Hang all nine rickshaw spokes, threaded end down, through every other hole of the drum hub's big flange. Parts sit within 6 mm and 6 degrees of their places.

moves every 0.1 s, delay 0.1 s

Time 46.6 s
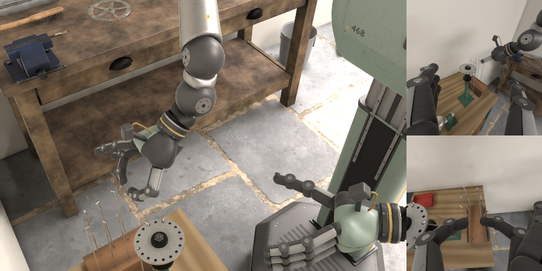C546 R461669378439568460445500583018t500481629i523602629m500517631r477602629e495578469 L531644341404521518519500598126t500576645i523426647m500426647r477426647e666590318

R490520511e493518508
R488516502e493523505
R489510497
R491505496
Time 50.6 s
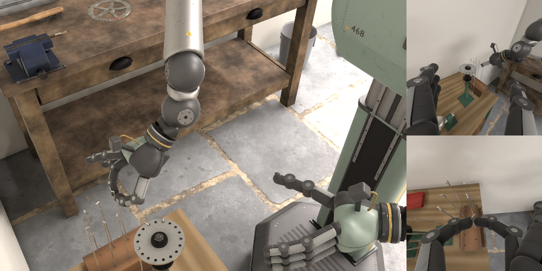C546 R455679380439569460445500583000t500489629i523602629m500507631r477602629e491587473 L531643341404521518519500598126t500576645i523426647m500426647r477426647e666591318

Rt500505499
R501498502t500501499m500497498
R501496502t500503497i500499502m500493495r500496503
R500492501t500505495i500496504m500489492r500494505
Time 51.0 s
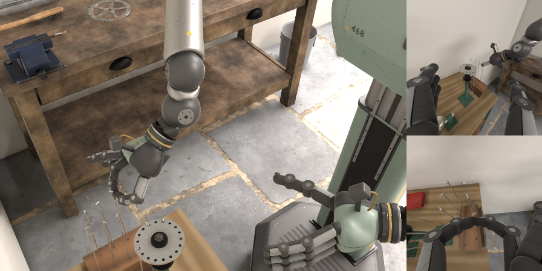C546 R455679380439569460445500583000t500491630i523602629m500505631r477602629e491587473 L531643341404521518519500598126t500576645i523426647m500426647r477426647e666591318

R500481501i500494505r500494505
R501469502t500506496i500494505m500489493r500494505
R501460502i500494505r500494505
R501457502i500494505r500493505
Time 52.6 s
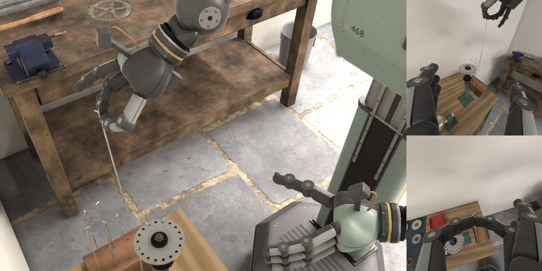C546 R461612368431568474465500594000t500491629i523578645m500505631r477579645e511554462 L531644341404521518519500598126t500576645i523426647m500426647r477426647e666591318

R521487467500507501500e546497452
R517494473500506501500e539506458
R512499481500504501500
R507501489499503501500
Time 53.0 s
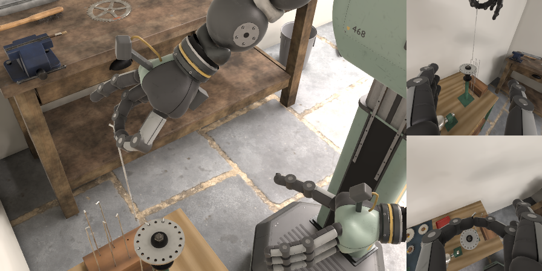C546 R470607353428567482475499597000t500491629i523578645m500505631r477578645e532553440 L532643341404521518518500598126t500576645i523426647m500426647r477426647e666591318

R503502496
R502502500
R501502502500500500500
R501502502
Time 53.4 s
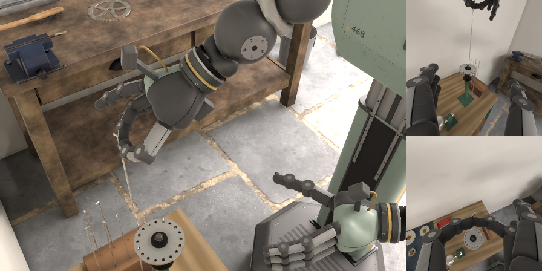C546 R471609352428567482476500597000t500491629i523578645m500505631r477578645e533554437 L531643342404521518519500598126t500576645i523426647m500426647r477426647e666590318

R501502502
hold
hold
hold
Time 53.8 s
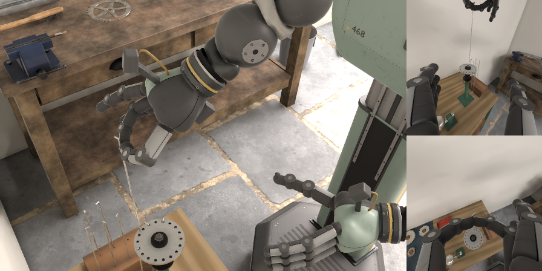C546 R471609351428567483476500597000t500491629i523578645m500505631r477578645e533555437 L531643341404521518519500598126t500576645i523426647m500426647r477426647e666591318

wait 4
R500500503
R499501503
R499503503
R499507503
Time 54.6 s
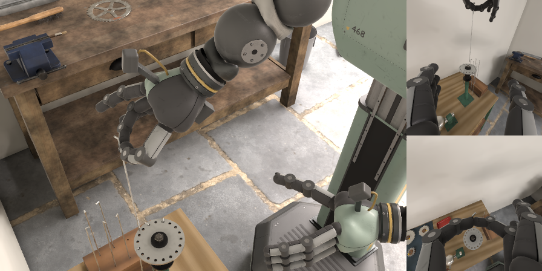C546 R471610352428567483476500597000t500491629i523578645m500505631r477578645e533555437 L531643341404521518519500598126t500576645i523426647m500426647r477426647e666591318

R500511503
R500512502
R501509502
R501505502
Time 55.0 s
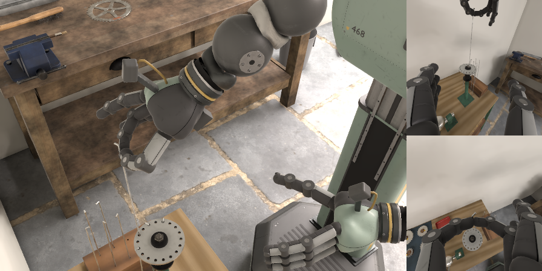C546 R471614352428567483476500597000t500491629i523578645m500505631r477578645e531556437 L531643341404521518519500598126t500576645i523426647m500426647r477426647e666591318

hold
hold
hold
R500503502
R500508502
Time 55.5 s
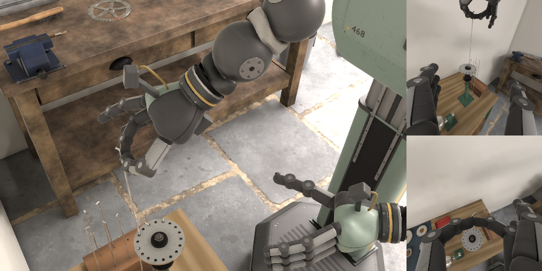C546 R471616352428567483476500597000t500491629i523578645m500505631r477578645e531557437 L531643341404521518519500598126t500576645i523426647m500426647r477426647e666591318

R501521502500501500500
R501535502
R501547502
R501551502
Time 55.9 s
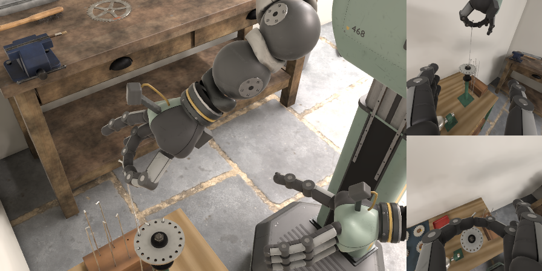C546 R471627352427567483477499597000t500491629i523578645m500505631r477578645e528563435 L531643341404521518519500598126t500576645i523426647m500426647r477426647e666591318

R502555502
R501553502e488534491
R501547502e490533492
R501540502e492532493
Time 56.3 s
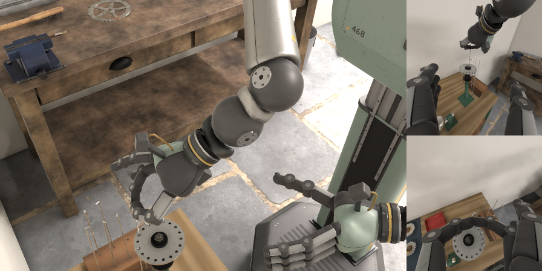C546 R471648352427567483477499597000t500491629i523578645m500505631r477578645e524572432 L531643341404521518519500598126t500576645i523426647m500426647r477426647e666590318

R502526502e494524496
R501513503e496515498
hold
hold
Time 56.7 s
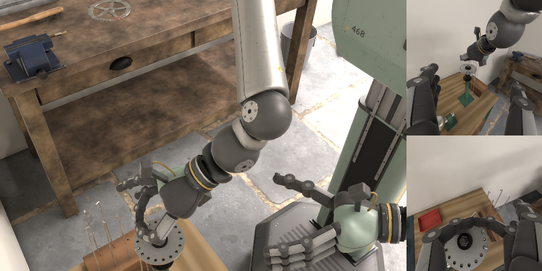C546 R471661352427567483477499597000t500491629i523578645m500505631r477578645e521582431 L531643341404521518519500598126t500576645i523426647m500426647r477426647e666591318

hold
R500499502
hold
hold
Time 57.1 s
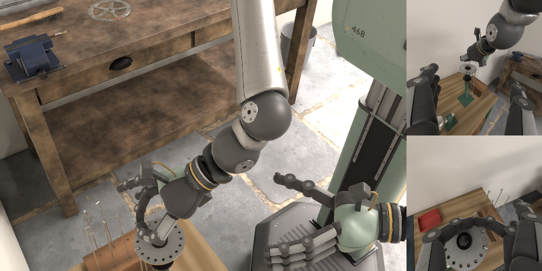C546 R471661352427567483477499597000t500491629i523578645m500505631r477578645e521582431 L531643341404521518519500598126t500576645i523426647m500426647r477426647e666591318

R500504502t500503498m500494497
R500509502t500500501m500499500
R501511501t500499500m500501500
R501509501
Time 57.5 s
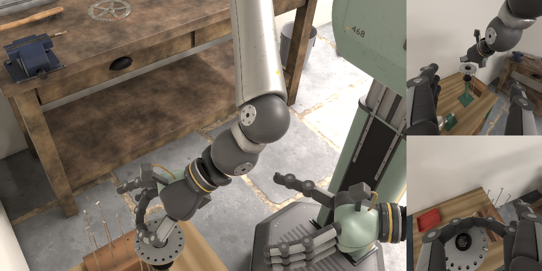C546 R471663352427567483477499597000t500490629i523578645m500505631r477578645e521583431 L531643341404521518519500598126t500576645i523426647m500426647r477426647e666591318

R501507502t500497500i500507497m500505500r500507497
Rt500494500i500515492m500507500r500514492
Rt500491500i500516491m500510500r500516491
R501495502i500513491m500509499r500513491
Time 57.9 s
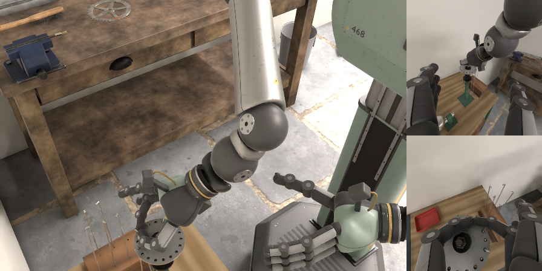C546 R471667352427567483477499597003t500488629i523584643m500508631r477583643e521585430 L531643341404521518519500598126t500576645i523426647m500426647r477426647e666591318

R503489503500499500500i500510492r500512491
R504484504500498500500t500498500i500509493r500505495
R502485506500493500500i500507494r500509493
R498488509500488500500
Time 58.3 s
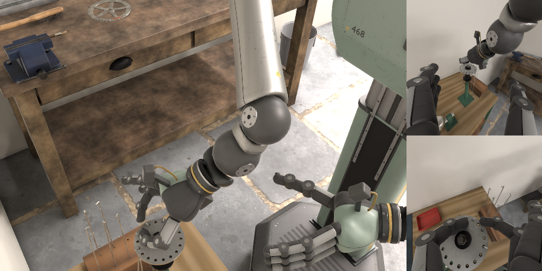C546 R472663352428567482475499597018t500481629i523598633m500517630r477596635e520582432 L531643341404521518519500598126t500576645i523426647m500426647r477426647e666591318

R494494511500485500500i500501499
R492498512499483499500
R491499512499481499500i500502498r500502498
R492498512500481500500i500504496
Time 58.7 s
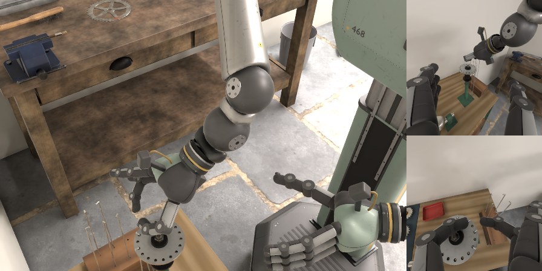C546 R470660355433567467455499589019t500481629i523600632m500517630r477602630e511575444 L531643342404521518519500598126t500576645i523426647m500426647r477426647e666591318

R492498511500481500500
R492498511500481500500i500503498e475504541
R491498511499481500500e476508541
R490499512499481499500i500503497e479511541
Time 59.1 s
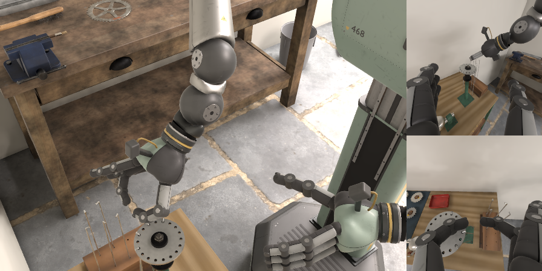C546 R467660359445567450432499573019t500481629i523600632m500517630r477601631e501572461 L531643341404521518519500598126t500576645i523426647m500426647r477426647e666591318

R491499512500481499500i500502498e482514538
R491499511500480500500
R491498510499480501500
R490499511499481500500
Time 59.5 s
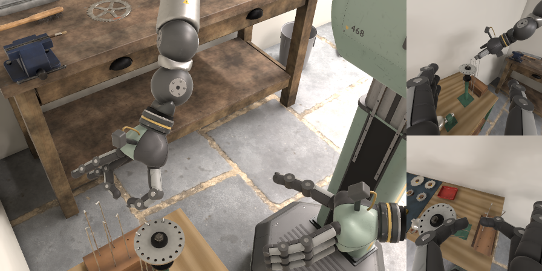C546 R463660363463568437414500551019t500481629i523602629m500517630r477601631e493577478 L531643342404521518519500598126t500576645i523426647m500426647r477426647e666590318

R490501512500483500500
R489505514500485500500
R485513519500489500500
R482520523500495500500
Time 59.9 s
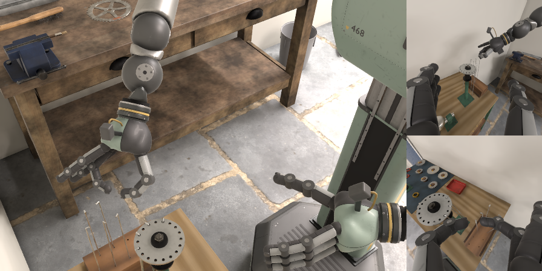C546 R459661368480568429404500527019t500481629i523603629m500517630r477601631e490579487 L531643341404521518519500598126t500576645i523426647m500426647r477426647e666591318

R481525524500498500500
R482527522
R486524511
R491521500
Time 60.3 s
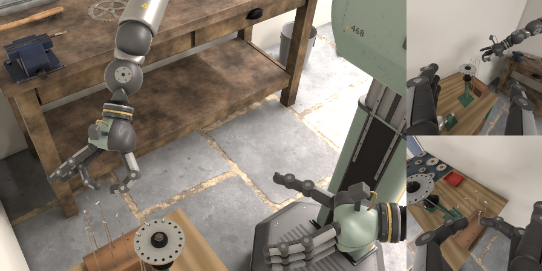C546 R451672377484568428402500521019t500481629i523603629m500517630r477601631e488586492 L531643342404521518519500598126t500576645i523426647m500426647r477426647e666591318

R496514491
R498508489
R499502493
R500500498
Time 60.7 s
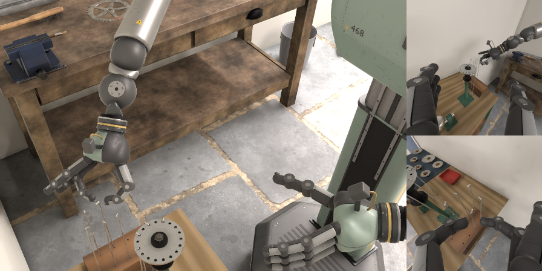C546 R448679374484568428402500521019t500481629i523603629m500517630r477601631e488591487 L531643341404521518519500598126t500576645i523426647m500426647r477426647e666590318

hold
hold
hold
hold
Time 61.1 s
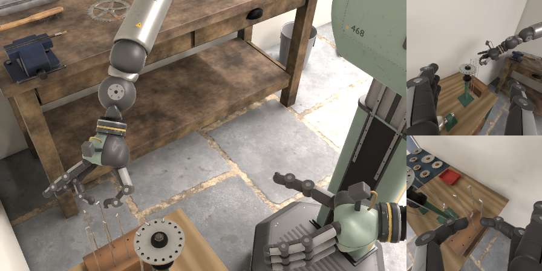C546 R447679373484568428402500521019t500481629i523603629m500517630r477601631e488592486 L531643342404521518519500598126t500576645i523426647m500426647r477426647e666591318

hold
hold
R501499500
hold
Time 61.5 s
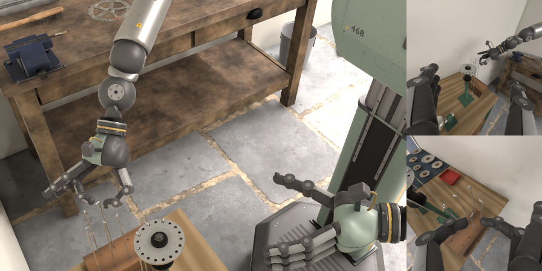C546 R447679373484568428402500521019t500481629i523603629m500517630r477601631e488592486 L531643342404521518519500598126t500576645i523426647m500426647r477426647e666591318

hold
hold
hold
hold
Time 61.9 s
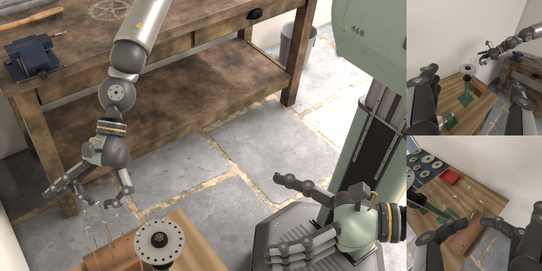C546 R447679373484568428402500521019t500481629i523603629m500517630r477601631e488592486 L531643342404521518519500598126t500576645i523426647m500426647r477426647e666591318

hold
hold
hold
hold
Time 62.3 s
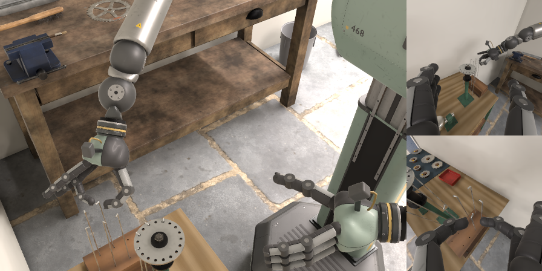C546 R447679373484568428402500521019t500481629i523603629m500517630r477601631e488592486 L531643342404521518519500598126t500576645i523426647m500426647r477426647e666591318

hold
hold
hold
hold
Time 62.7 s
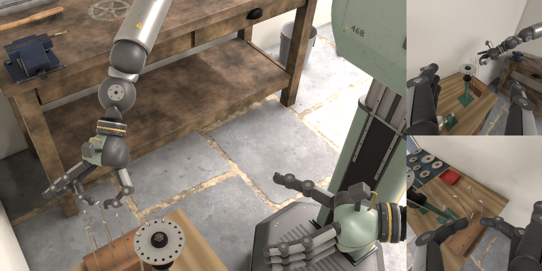C546 R447679373484568428402500521019t500481629i523603629m500517630r477601631e488592486 L531643342404521518519500598126t500576645i523426647m500426647r477426647e666591318

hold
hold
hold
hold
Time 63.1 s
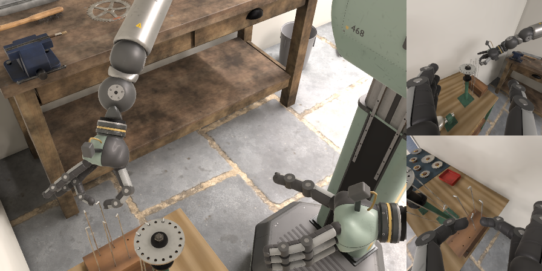C546 R447679373484568428402500521019t500481629i523603629m500517630r477601631e488592486 L531643342404521518519500598126t500576645i523426647m500426647r477426647e666591318

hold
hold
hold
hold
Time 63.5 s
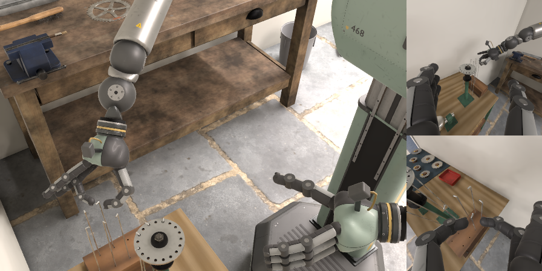C546 R447679373484568428402500521019t500481629i523603629m500517630r477601631e488592486 L531643342404521518519500598126t500576645i523426647m500426647r477426647e666591318

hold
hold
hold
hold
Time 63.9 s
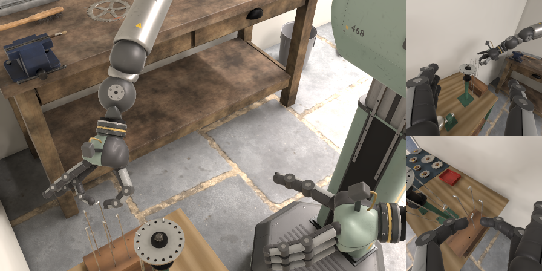C546 R447679373484568428402500521019t500481629i523603629m500517630r477601631e488592486 L531643342404521518519500598126t500576645i523426647m500426647r477426647e666591318

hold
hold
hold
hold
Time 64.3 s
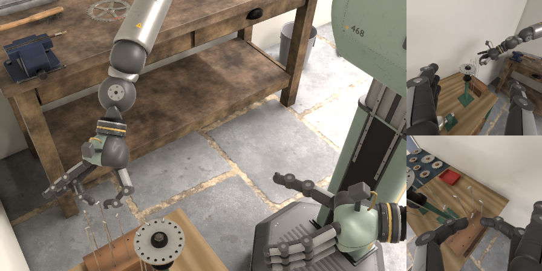C546 R447679373484568428402500521019t500481629i523603629m500517630r477601631e488592486 L531643342404521518519500598126t500576645i523426647m500426647r477426647e666591318

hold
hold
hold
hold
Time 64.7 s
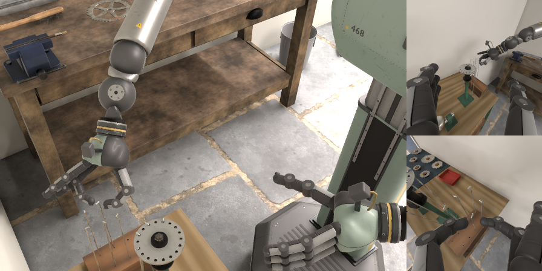C546 R447679373484568428402500521019t500481629i523603629m500517630r477601631e488592486 L531643342404521518519500598126t500576645i523426647m500426647r477426647e666591318

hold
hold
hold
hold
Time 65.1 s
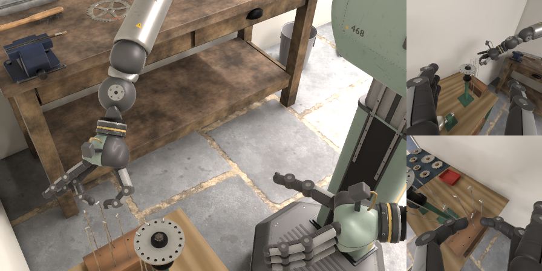C546 R447679373484568428402500521019t500481629i523603629m500517630r477601631e488592486 L531643342404521518519500598126t500576645i523426647m500426647r477426647e666591318

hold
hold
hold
Rt500503499m500497500r500502498
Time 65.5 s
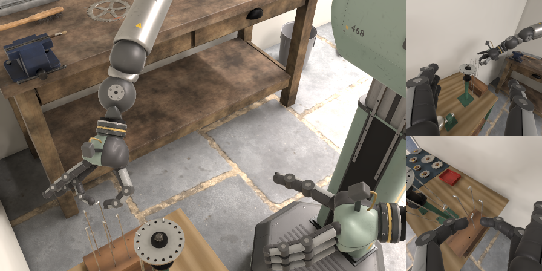C546 R447679373484568428402500521019t500481629i523603629m500517630r477601631e488592486 L531643342404521518519500598126t500576645i523426647m500426647r477426647e666591318

Rt500505499m500495500
hold
R501499501t500504500m500495500r500502498
Rt500503500m500495500
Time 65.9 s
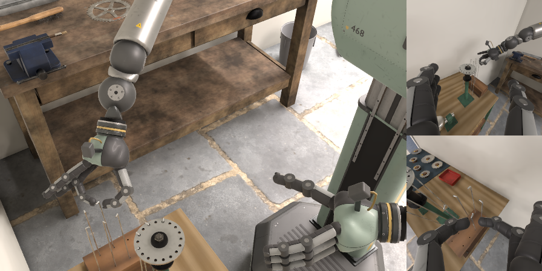C546 R447679373484568428402500521012t500484629i523603629m500514630r477601631e488592486 L531643342404521518519500598126t500576645i523426647m500426647r477426647e666591318

Rt500503500m500495500
Rt500503500m500495500
Rt500504500m500495500
R501499502t500504500m500496500
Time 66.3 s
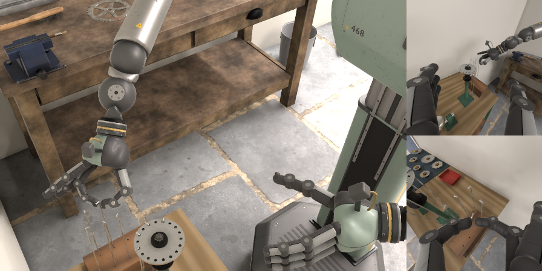C546 R448679373484568428402500521004t500487629i523603629m500508630r477600632e488592486 L531643342404521518519500598126t500576645i523426647m500426647r477426647e666591318

Rt500504500m500497500
Rt500505500
Rt500500499
R501497501t500503498i500497502m500494497r500501499
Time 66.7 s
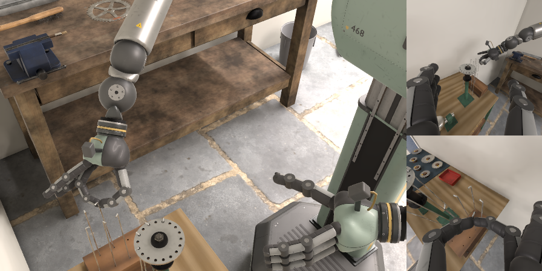C546 R448679373484568428402500521000t500491630i523603629m500506631r477600632e488592486 L531643342404521518519500598126t500576645i523426647m500426647r477426647e666591318

R501493501t500505496i500494505m500490494r500497502
R501484501t500506496i500494505m500489493r500494505
R501476501i500494505r500493505
R501467502i500494505r500495503
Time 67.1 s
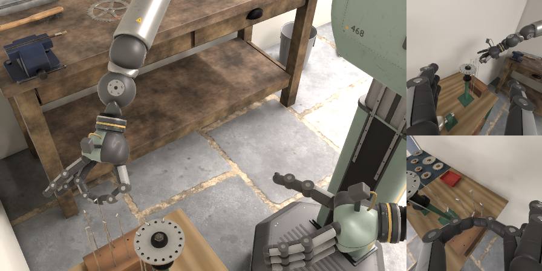C546 R448675373484568428402500521000t500491629i523597633m500505631r477594636e488590487 L531643342404521518519500598126t500576645i523426647m500426647r477426647e666591318

R501462502i500493505r500496503
R500459501i500493504r500494504
R500459501500499500500i500493504r500493504
R501459501499498500500i500493504r500497502
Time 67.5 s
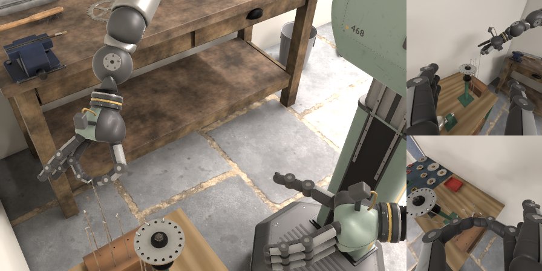C546 R448658373484568428402500521000t500491629i523589639m500505631r477589640e489582490 L531643342404521518519500598126t500576645i523426647m500426647r477426647e666591318

R501459501500497500500i500493504r500498501
R500458502500496500500i500493504r500498501e507480500
R501459501500496500500i500493503r500498501
R502459500500496500500
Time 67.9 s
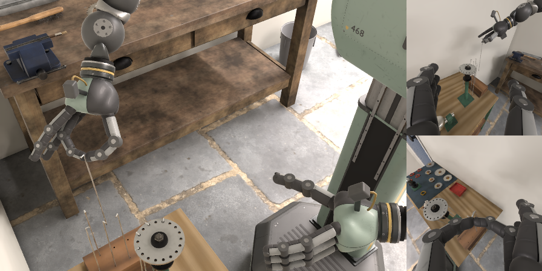C546 R448641373488567427401500517000t500491629i523582643m500505631r477584643e492573492 L531643342404521518519500598126t500576645i523426647m500426647r477426647e666591318

R504458498499496500500r500498501
R509459493499496500500
R514460488500496500500
R520460482500495500500
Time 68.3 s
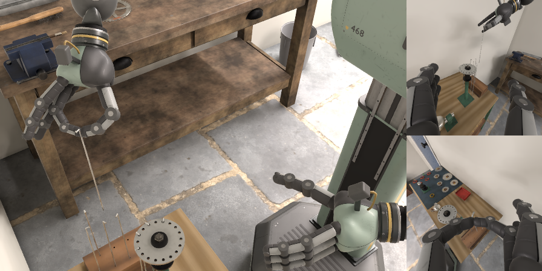C546 R450623370492567426401500511000t500491629i523578645m500505631r477583643e495566492 L531643342404521518519500598126t500576645i523426647m500426647r477426647e666591318

R525461477500495500500
R530468473500496500500
R534475470499496500500
R535485468499496500500
